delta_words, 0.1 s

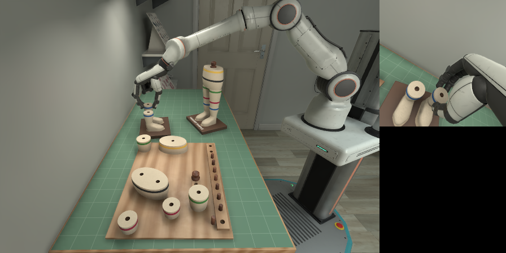R -198 371 853, -6 100 -2, -100 -6 5, 35, tips 22 36 176, 34 92 178, 9 93 178, -15 60 80, -31 59 72. Base. Camera 492, 0 50 87, 100 -1 0

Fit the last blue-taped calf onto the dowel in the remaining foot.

R right 1 down 11 near 1 tipaway 0 close 15t501516497i499492498m500493498r500500500l501500500 B500500500
